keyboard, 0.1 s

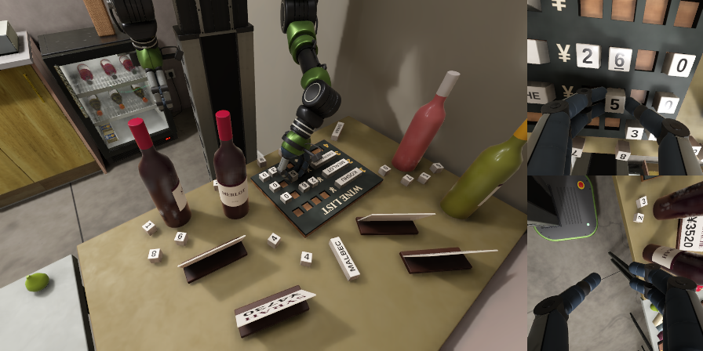R -281 344 623, 12 95 -30, 38 -33 -87, 37, tips 0 -28 146, 12 26 146, -12 26 146. L 86 525 522, 0 100 0, -81 0 -59, 20, tips 0 19 145, 12 -19 146, -12 -18 146. Base. Camera 1389, 0 72 70, 100 1 0

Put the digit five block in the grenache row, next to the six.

L> f1 x14
